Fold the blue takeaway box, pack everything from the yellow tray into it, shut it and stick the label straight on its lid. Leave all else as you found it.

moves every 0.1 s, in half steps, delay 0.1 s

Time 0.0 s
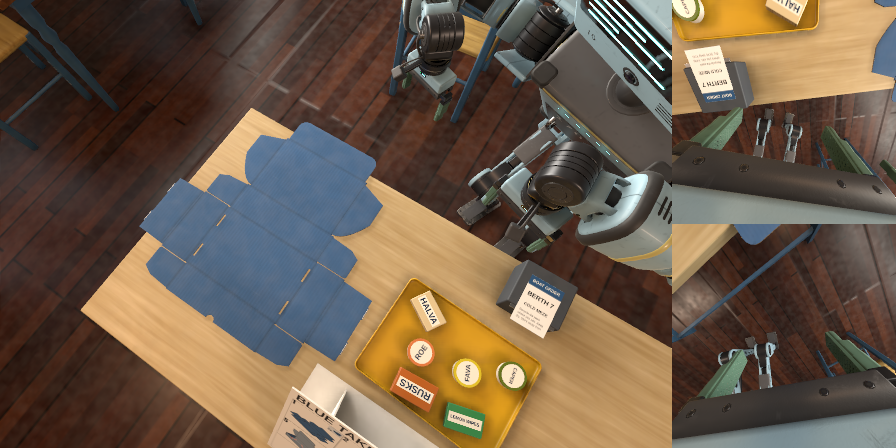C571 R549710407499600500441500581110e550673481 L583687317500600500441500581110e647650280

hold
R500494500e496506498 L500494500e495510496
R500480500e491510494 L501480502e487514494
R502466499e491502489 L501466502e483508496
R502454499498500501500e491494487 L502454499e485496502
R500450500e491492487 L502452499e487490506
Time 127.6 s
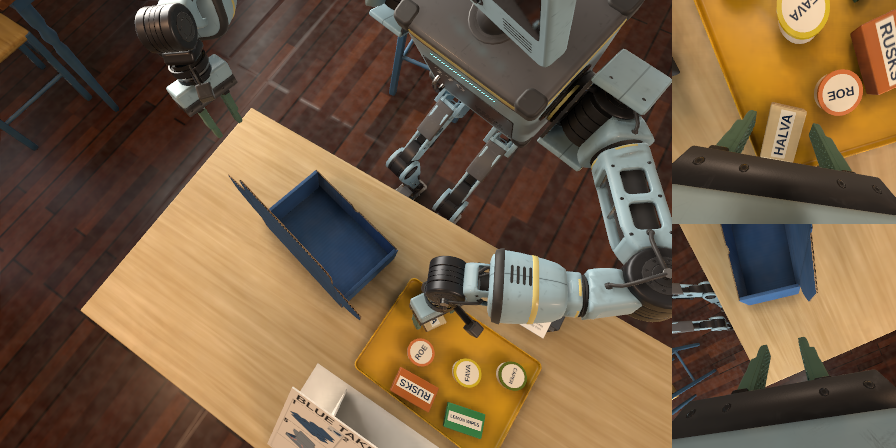C571 R441676369520596478426500432040e456649448 L553733278509598481409500459074e621656281

hold
L500502500
hold
hold
L500500500500500500460
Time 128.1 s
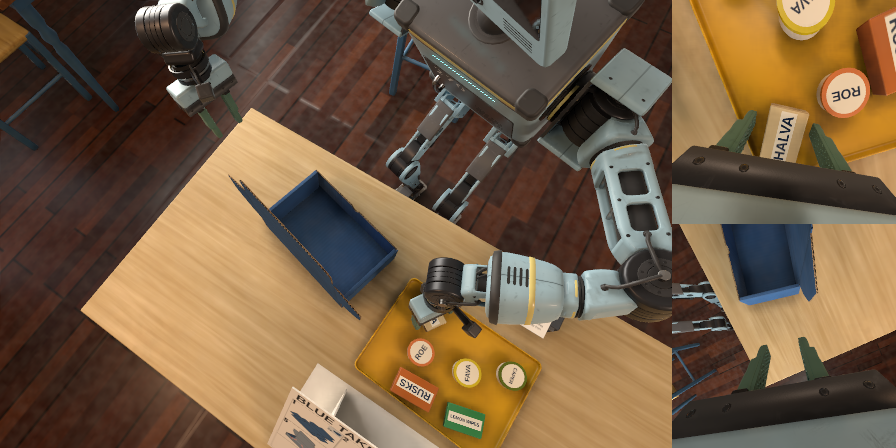C571 R441676369520596478426500432040e456649448 L553735278509598481409500459074e621657281

L500500500500500500460
L500500500500500500460
L500500500500500500460
L500500500500500500490
L500500500500500500490
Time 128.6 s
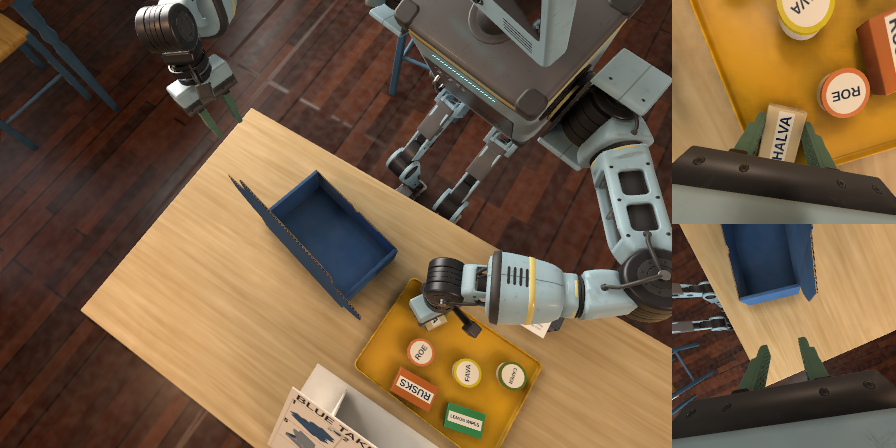C571 R441676369520596478426500432040e456649448 L553735278509598481409500459049e621657281

L500500500500500500490
hold
L498470501e507480503
L498416501500502500500e513458506
R500500500 L480392513500514500500e503452508
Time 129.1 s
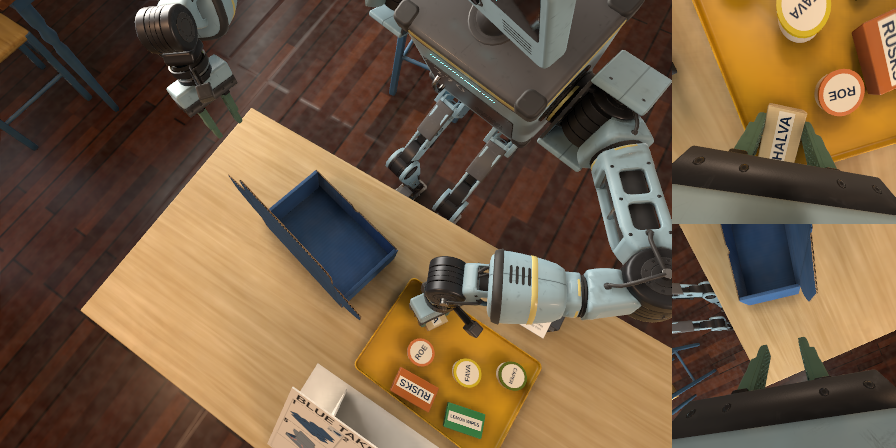C571 R441676368520596478427500432040e456649448 L553731278509598481409500460049e621656281

L451406531500536500500e473456510
L430440547500554500500e450468511
L417458553500562500500
L409474558500562500500
L399484565500558500500
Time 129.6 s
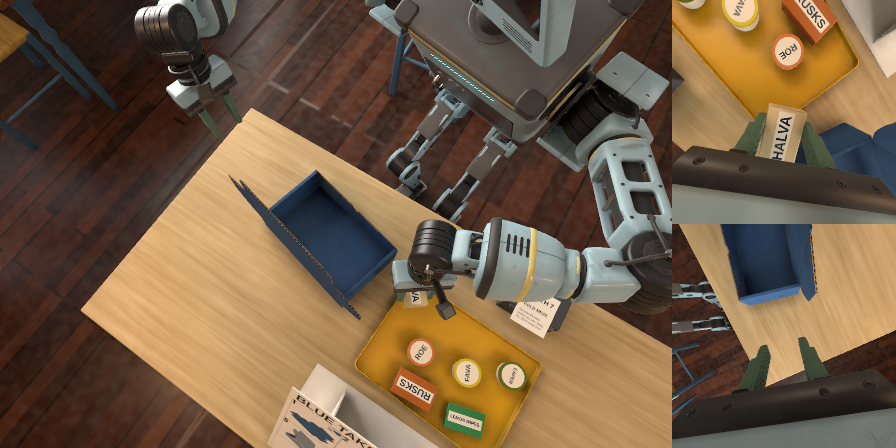C571 R441676368520596478426500432040e456649448 L537711288500598479400500500049e614646284

L390490570500550500500e404492528
L385496573500544500500e396494538
L384500574499540503500e398502544
L386502575499538503500e401512549
L388500574498536501500e400514559
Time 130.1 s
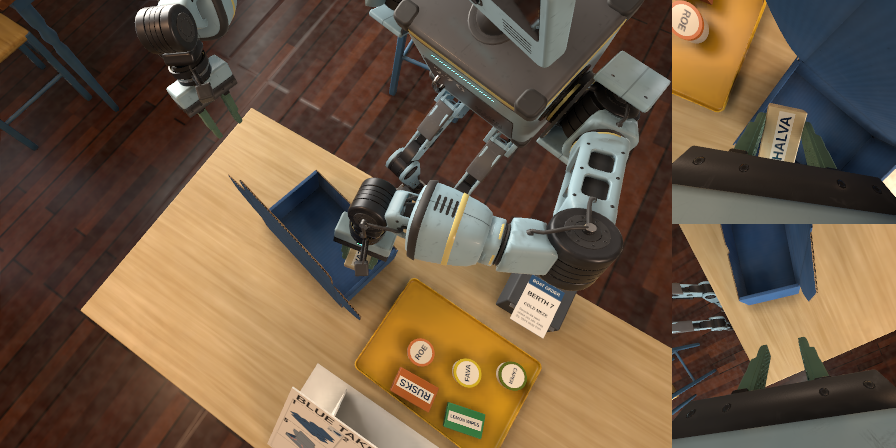C571 R441676369520596478426500432040e456649448 L507710308491598481409500542049e587645293

L387500572498536501500e401518568
L387506572501536502500e406520576
L389514571501536502500
L411544557499530503500
L446588534498516501500
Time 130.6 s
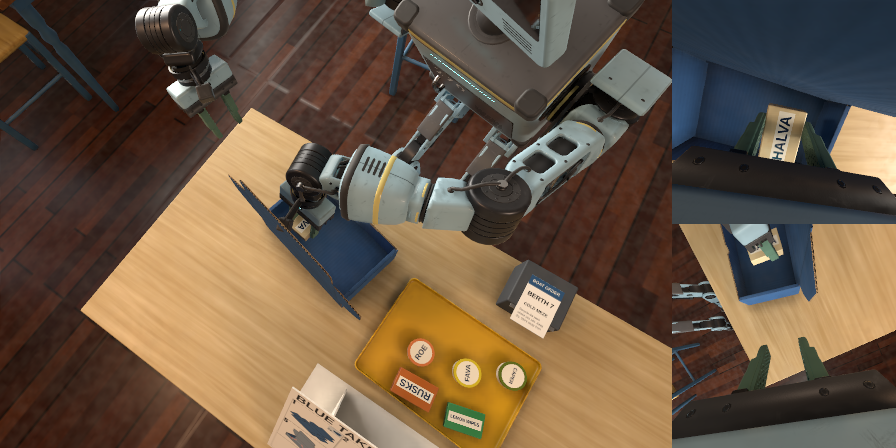C571 R441676369520596478427500432040e456649448 L478712327486598486429500570049e561651313

L474606512498506501500
L485590498e486548516
L487560491
L488536489
L492518488
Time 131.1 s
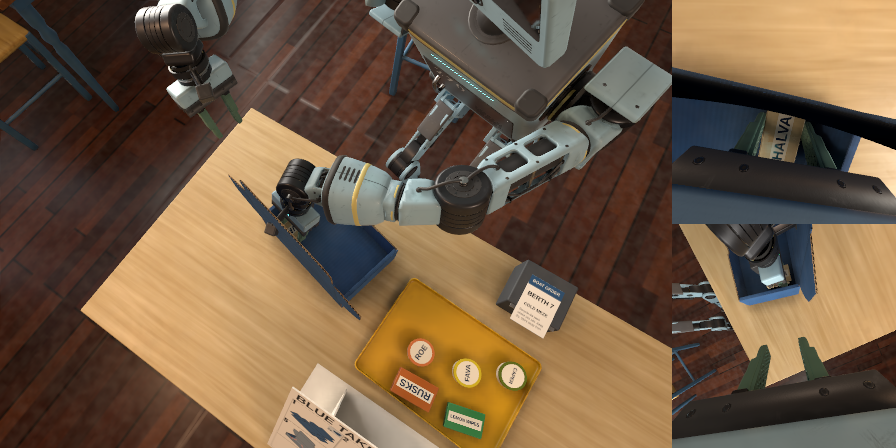C571 R441676368520596478427500432040e456649448 L471734330485598486432500574049e553664321

L496506493
hold
hold
hold
L502500499500500500510
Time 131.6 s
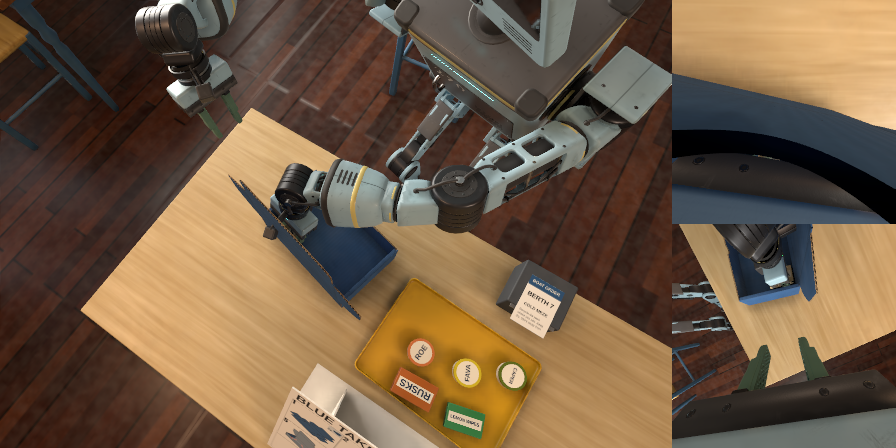C571 R441676369520596478427500432040e456649448 L470735329485598486432500574049e553667323

L502500499500500500509
hold
hold
L498472501
L498420501
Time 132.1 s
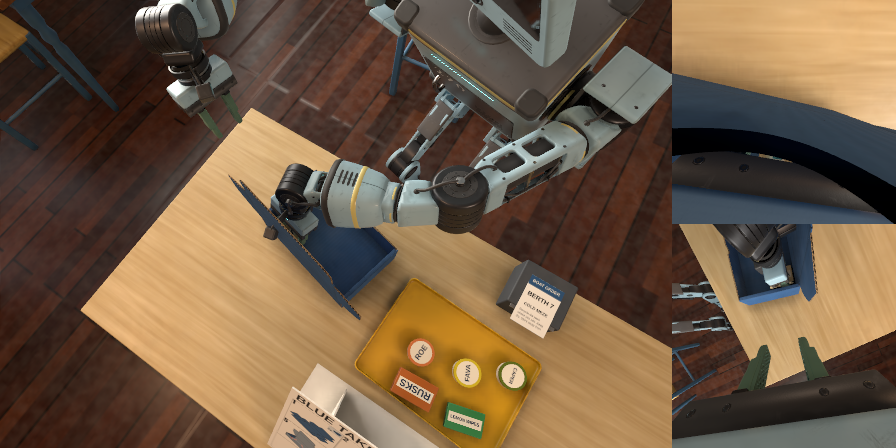C571 R441676368520596478426500432040e456649448 L470735329485598486432500574058e553666322

L511386495500502500500
L531388482500506500500e533428462
L557422463500510500500
L583462444500518500500
L603492434502522499500
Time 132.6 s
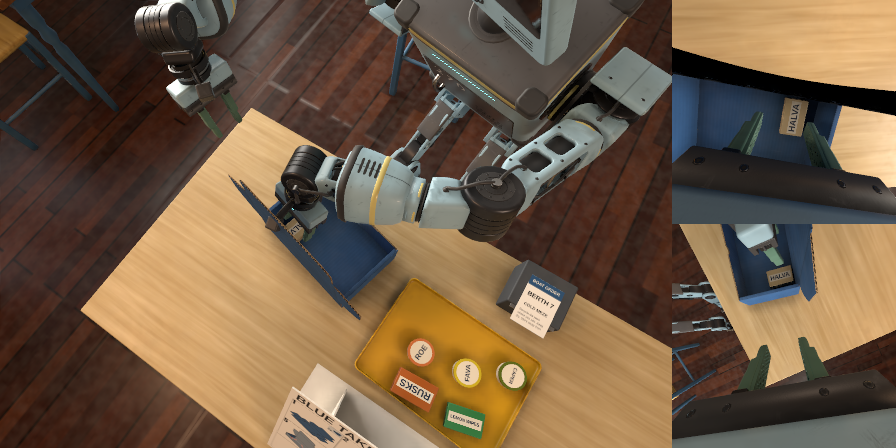C571 R441676369520595478426500432040e456649448 L479711323483598486437500578058e560652314

L610500430502522499500e611486410
L611500432500522500500
L611500432499522498500
L609500433499524498500
L610502430501524497500e618504455
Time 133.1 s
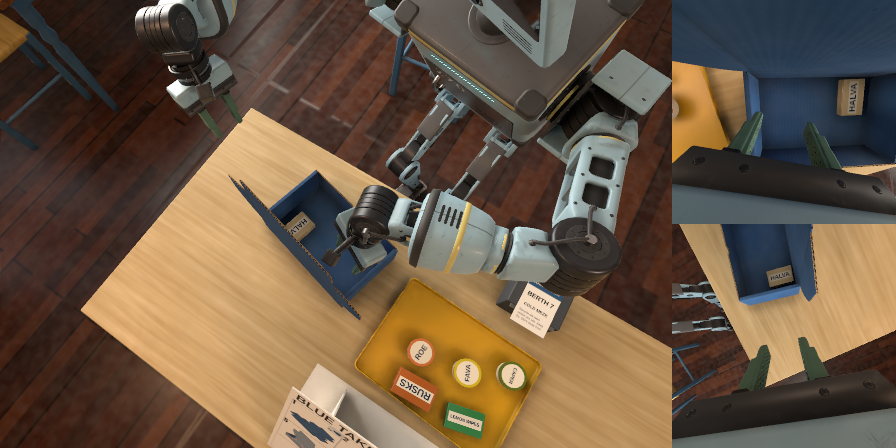C571 R441676369520596478427500432040e456649448 L507710305481598490454500589058e589649291

L607502427502526499500e616506466
L599500420500528500500e613512476
L580504406499536498500e592522484
L553504390499546498500e561522492
L537508379499552498500e530522495
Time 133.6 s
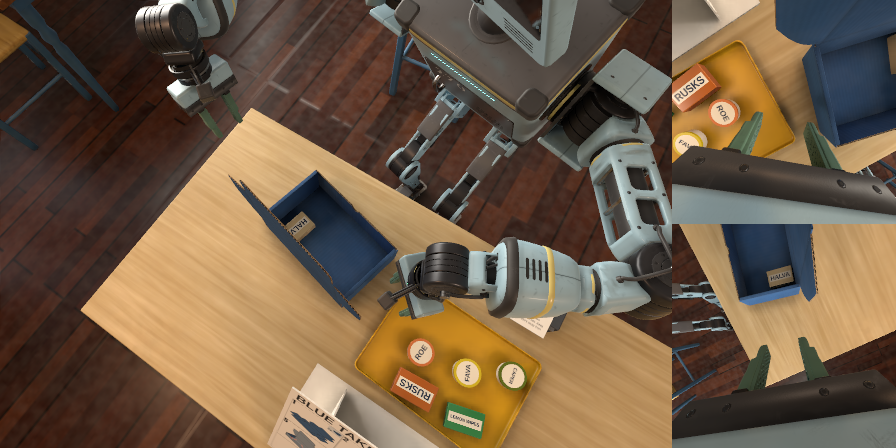C571 R442676369520596478426500432040e456649448 L532710283479598496482500598058e619652282

L532506375499554498500e512522497
L530508376497554499500e493518497
L530506376497554499500e477516501
L528518387497550499500e460522500
L523542402497544499500e449530502
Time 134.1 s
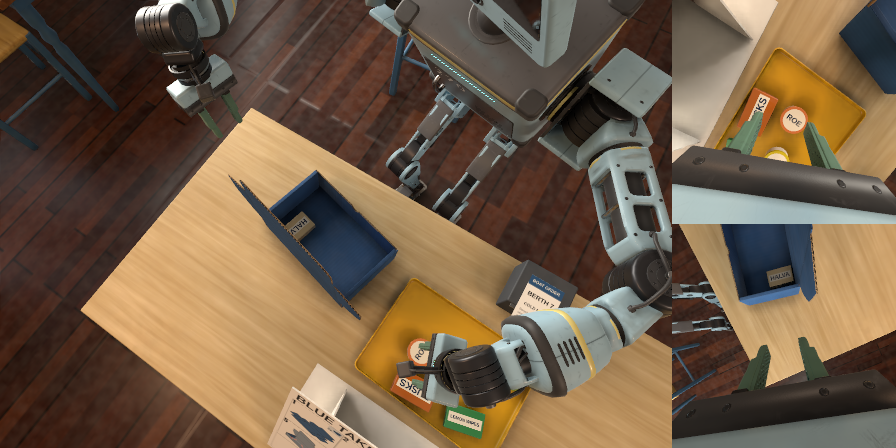C571 R441676369520596478426500432040e456649448 L540712250480598507531499595058e621658281

L515544434498530501500e460524504
L507524470497514499500
L501506494497504499500
hold
hold
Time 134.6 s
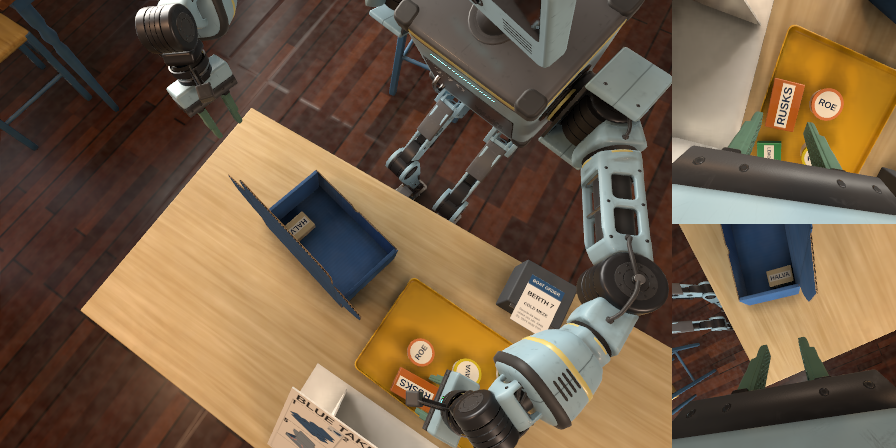C571 R441676369520596478427500432040e456649448 L543719238482598511548500588058e612663282

L494530499500502500516
L492560498
L494568499500502500500
L497552499
L498534501
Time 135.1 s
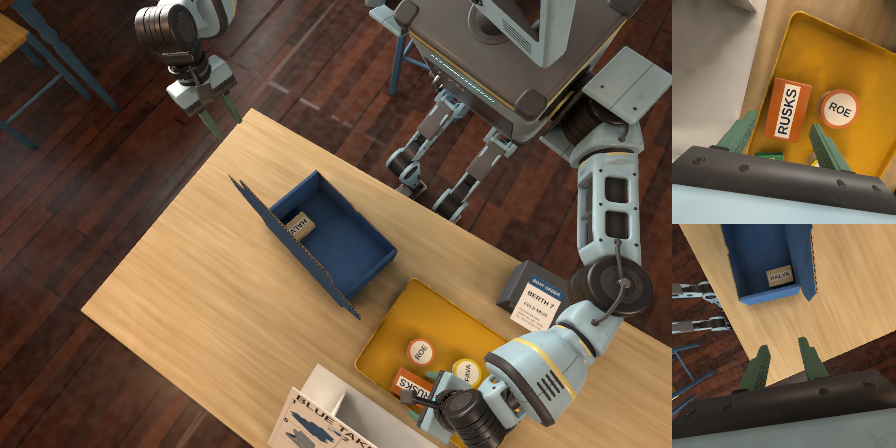C571 R441676368520596478426500432040e456649448 L542730238482598511549500587074e611667282

L500522500
hold
hold
L500500500
hold
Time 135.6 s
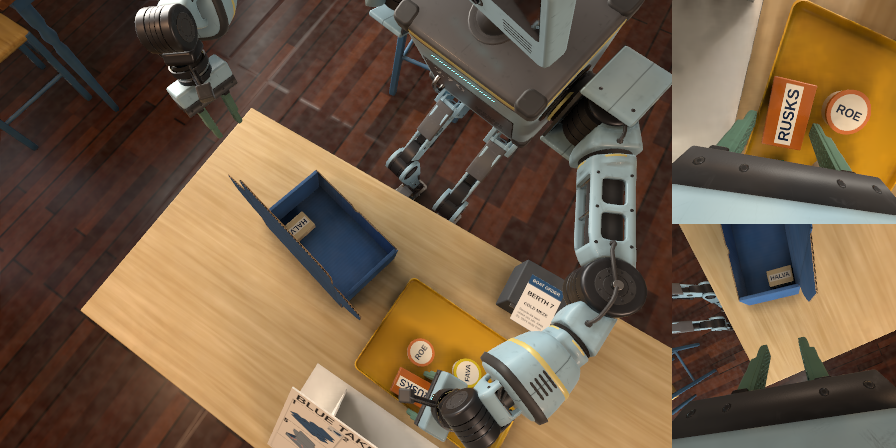C571 R441676368520596478426500432040e456649448 L542733238482598511549500587074e610670282

L500500500500500500460
L498502501500500500460
L498504501500500500460
L498504501500500500460
L499494503500500500490
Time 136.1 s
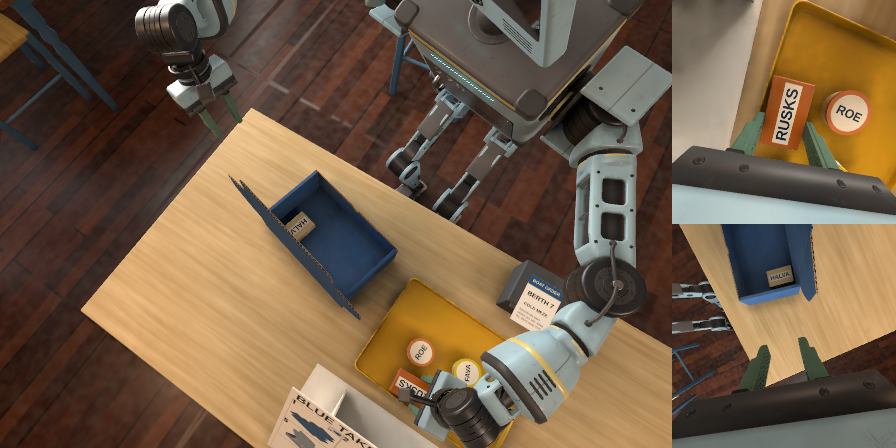C571 R441676369520596478426500432040e456649448 L542734238481598511549500587053e610670282

L499448503500500500490
L496398509500494500490e512448497
L482400542500476500500e527440497
L467434575502458499500
L460466594503446501500
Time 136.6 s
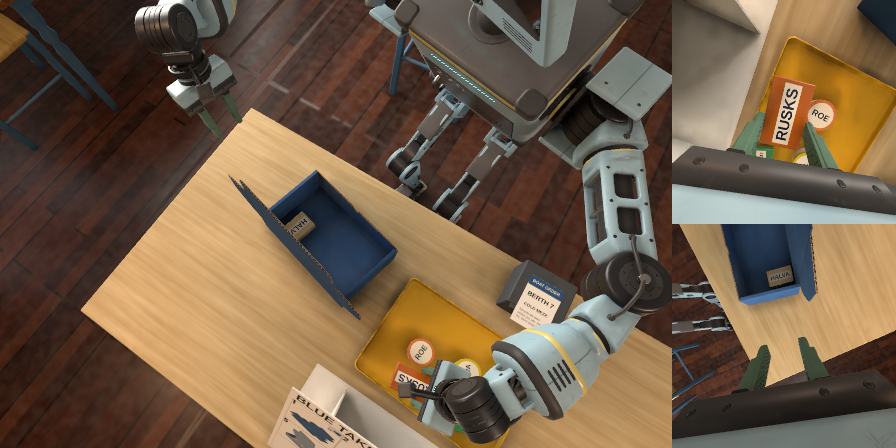C571 R441676369520596478427500432040e456649448 L539717244481598508538500592052e614662281

L456480602503440501500
L455488607503438501500
L455488607503438501500e487474506
L451488609503438501500e465468508
L446490613503442501500e444470512
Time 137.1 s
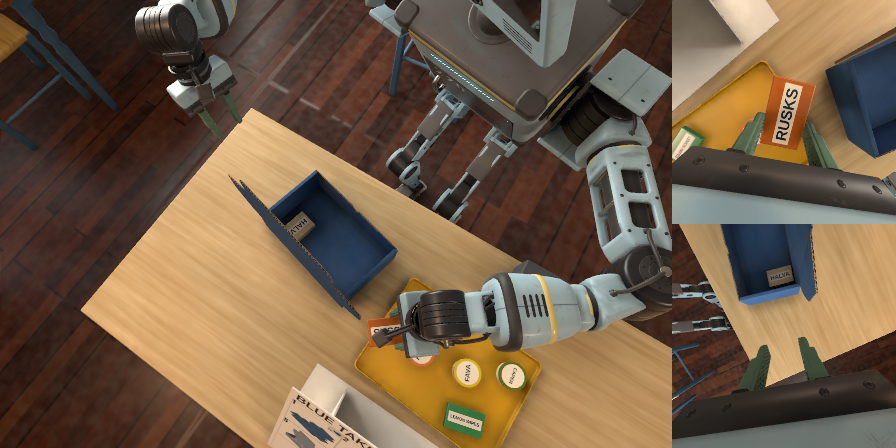C571 R441676369520596478427500432040e456649448 L528712272479598496484501599052e617655282

L433494611503450501500e424476518
L420498606503460501500e407482526
L410500605502468499500e395486536
L410500600502472499500e390488547
L410502600501474502500e389490557
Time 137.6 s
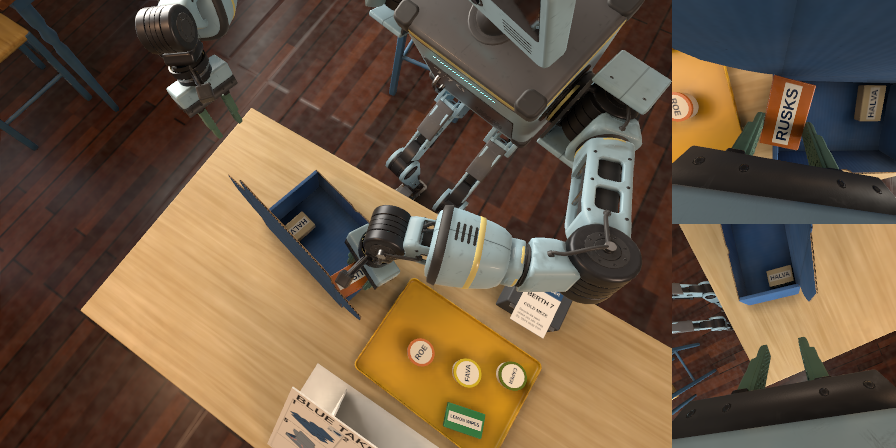C571 R441676368520596478427500432040e456649448 L508711301483598489447500585052e595649288

L412508599501474502500
L430540580501480502500
L457588549500488500500
L479604516500494500500e468554516
L489586498e485540507
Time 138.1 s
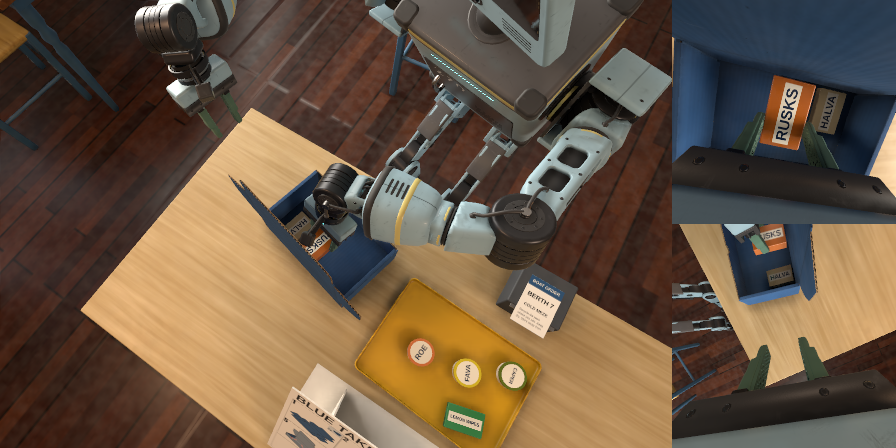C571 R441676369520596478426500432040e456649448 L491723321486598486432500574052e571653302

L491556489
L490534488
L492516491
L497506495
hold
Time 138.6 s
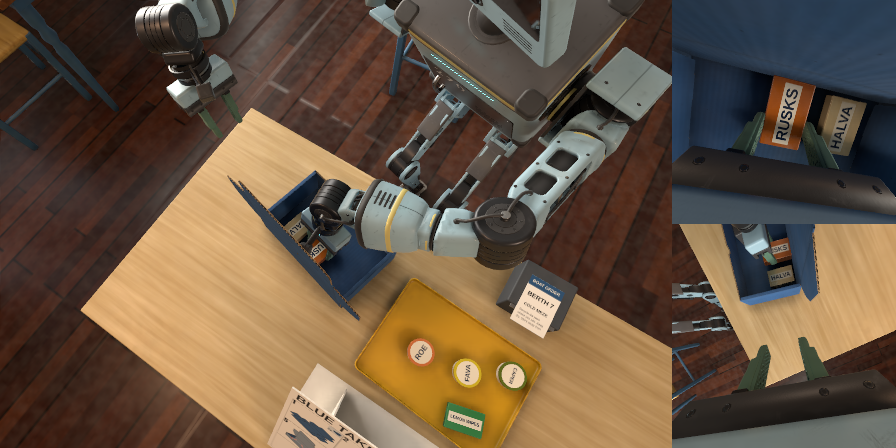C571 R441676369520596478426500432040e456649448 L488734319485598486432500573052e567661304

hold
L501506497500500500510
L501506497500500500509
hold
hold
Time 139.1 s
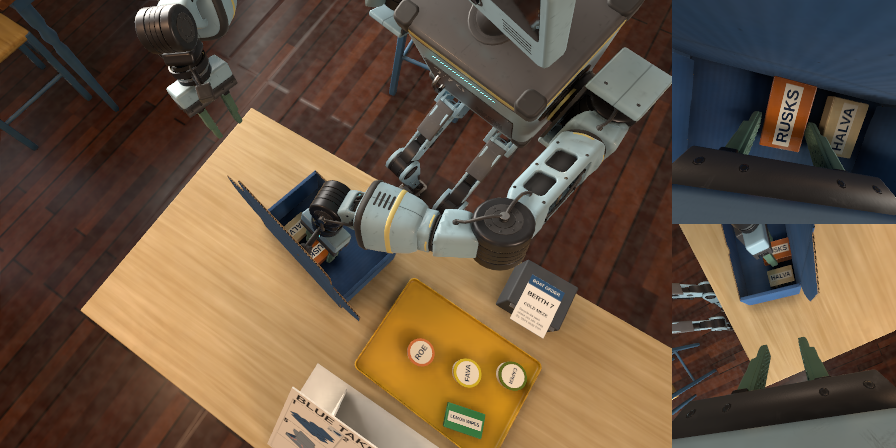C571 R441676368520596478426500432040e456649448 L488735319485598486432500573061e567661304

L501486502
L500442500
L504398495
L519390478500504500500e534442483
L539412456500506500500e550450470
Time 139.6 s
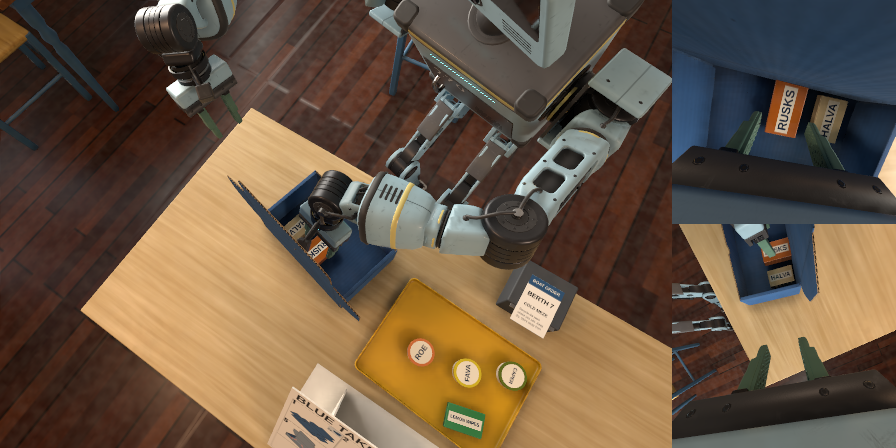C571 R441676369520596478426500432040e456649448 L489720318485598486432500574061e569655303

L562450430500508500500e572468454
L576484411500512500500
L582496402500512500500
L585500403502512499500e596506453
L583498404500514500500e592504462
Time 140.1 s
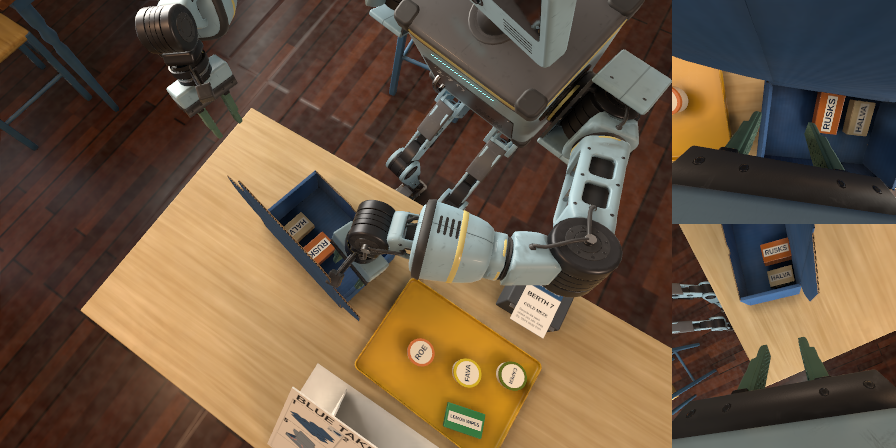C571 R441676368520596478426500432040e456649448 L507711297483598487440500580061e589649291

L582498405500516500500e589510469
L583502404499522498500e588518475
L582506405499532498500e585520481
L583508404499538498500e580518487
L582508405497540499500e573520491
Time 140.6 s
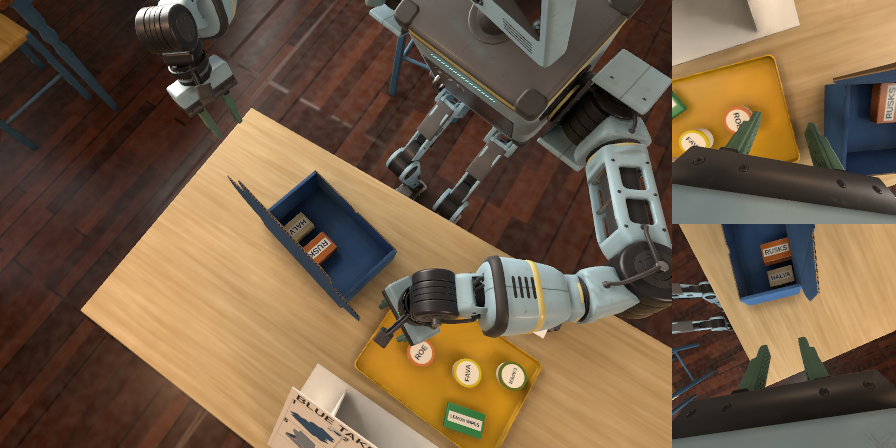C571 R441676368520596478427500432040e456649448 L529711271481598492459499591061e614652283

L583508404498542501500e563518495
L582508405500542500500
L582510405499542498500
L582508405497542499500
L585510406497542499500e516510499
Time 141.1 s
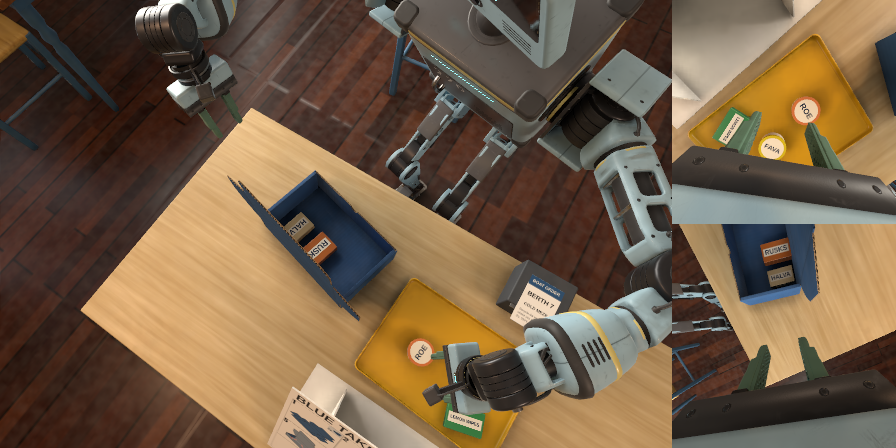C571 R441676368520596478426500432040e456649448 L551713245479598500496499600061e630658281

L582514410497542499500
L568532421497536499500
L554550437499528498500
L528536466499516498500
L508512490
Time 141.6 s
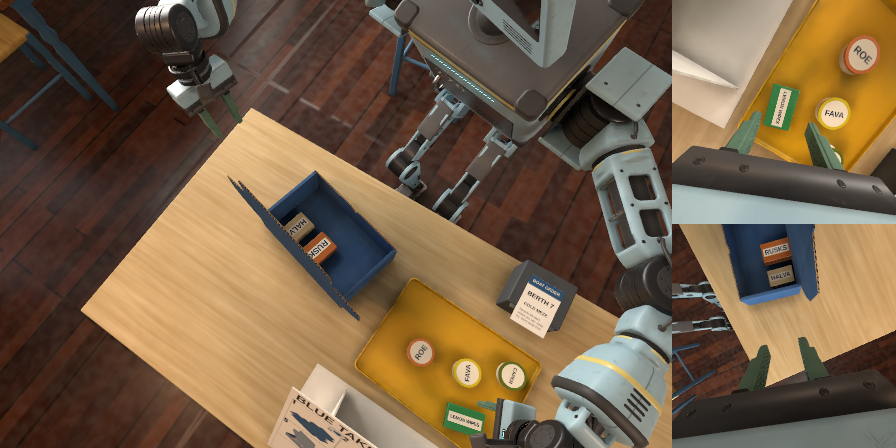C571 R441676368520596478426500432040e456649448 L569721224480598507528499596061e629663281

hold
hold
L497534502500504500503
L495566503500506500500
L497570502
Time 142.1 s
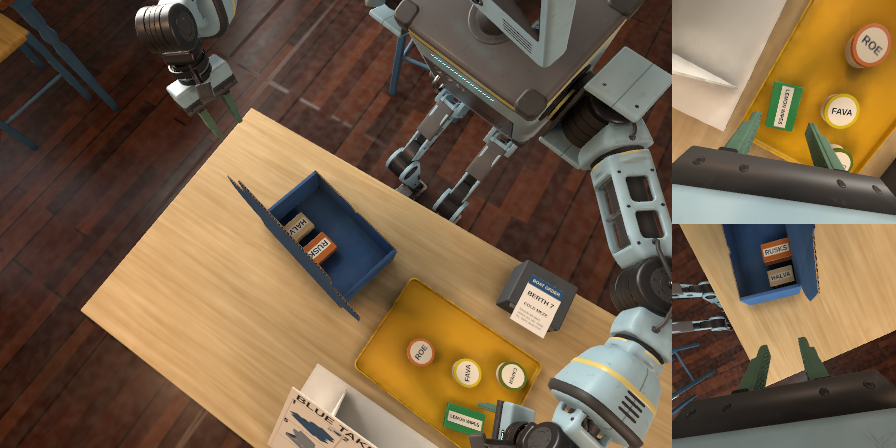C571 R441676369520596478426500432040e456649448 L569726225480598507531499595064e628665281

L497552499
L498536501e497510502
L500526500e497502502
Le498502501
L500506500
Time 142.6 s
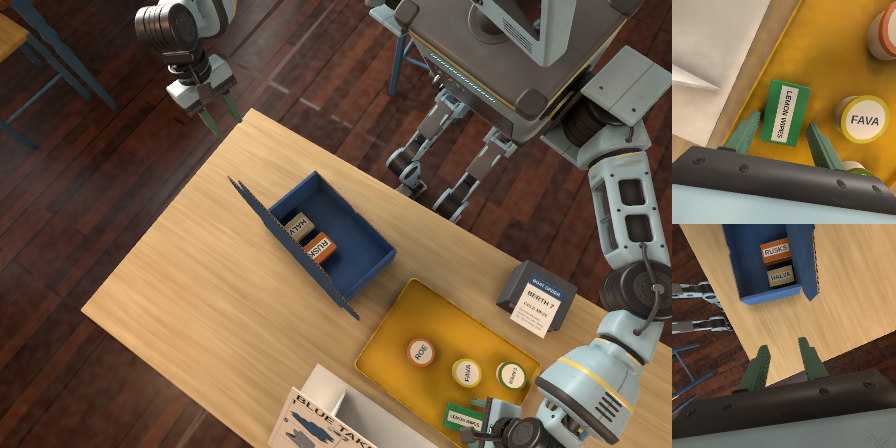C571 R441676369520596478427500432040e456649448 L568737225480598507531500595065e626670281

hold
hold
L497502499498502501460
L496500500498502501460
L496500500500500500460
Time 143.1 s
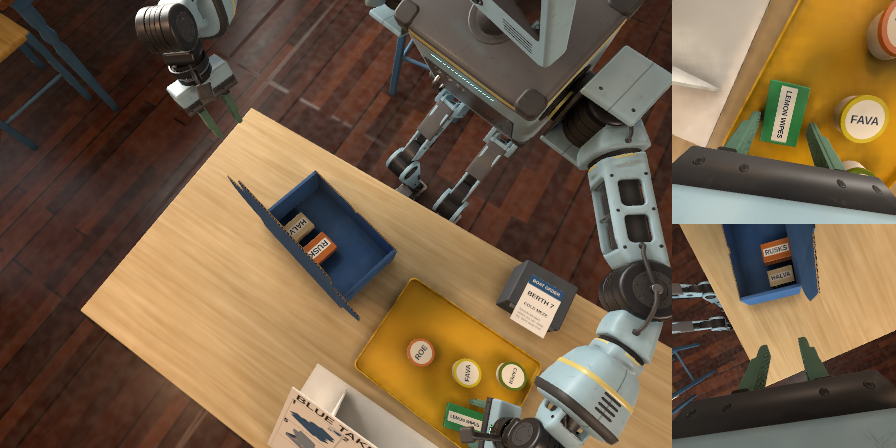C571 R441676369520596478427500432040e456649448 L568737225480598507532500595056e626670281

L499490498500498500460
L498446501500500500490
L494402506500498500490
L474402533500484500490
L448430564500472500500e528458503
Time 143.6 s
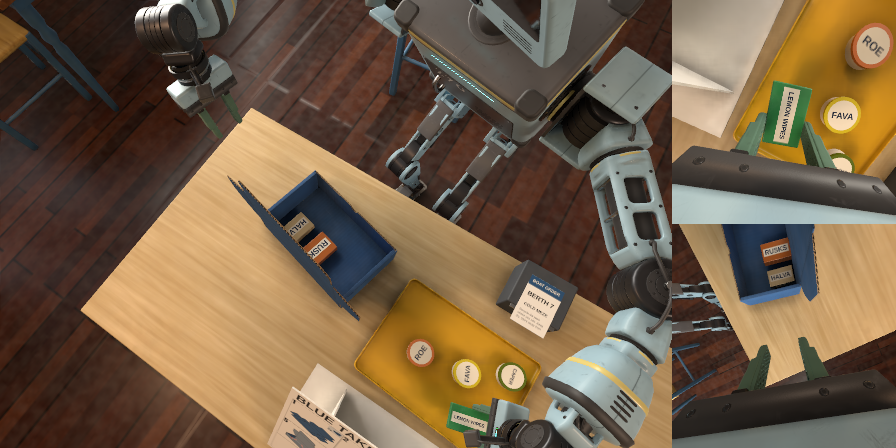C571 R441676368520596478426500432040e456649448 L567723226480598506530500595048e627666281

L431460585500464500500e521468503
L423478594503458501500e507480503
L422488597503456501500e493486500
L419484597503456501500e475480502
L420488598503456501500e462482500
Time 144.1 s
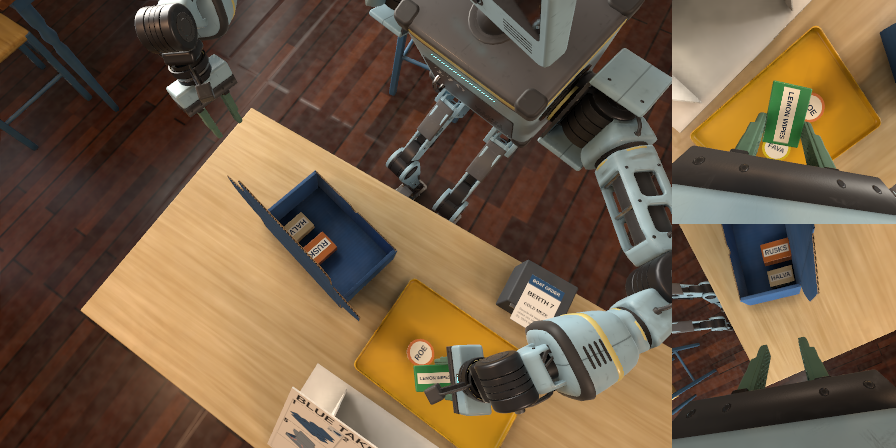C571 R441676368520596478427500432040e456649448 L548714250479598498494500600048e631658281

L420488598503456501500e449478502
L422486597501458502500e441476504
L422486597501458502500e432474508
L423490599503460501500
L422492597503466501500
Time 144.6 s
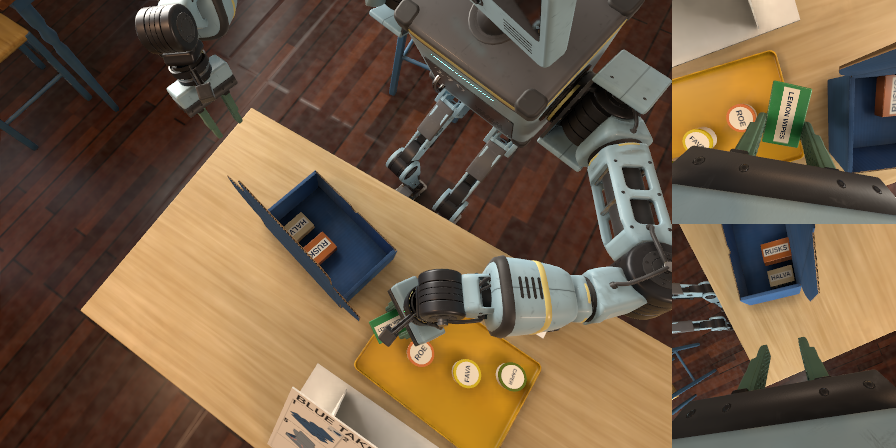C571 R441676368520596478426500432040e456649448 L527711276481598490455500590048e616652282

L422498597502476499500e411484524
L420498598500482500500e406482531
L420500598501486502500e405490537
L423500599501488502500e408494542
L423502599500488500500e405498551
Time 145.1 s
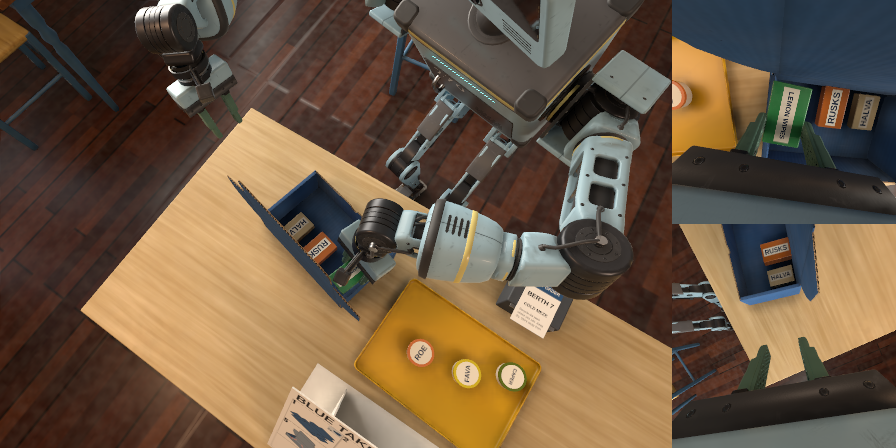C571 R441676369520596478427500432040e456649448 L506711303484598487439500579048e592648290

L424508593500488500500e408504556
L444546572501490502500e428524544
L463580543501494502500e452536528
L479588516
L487570499
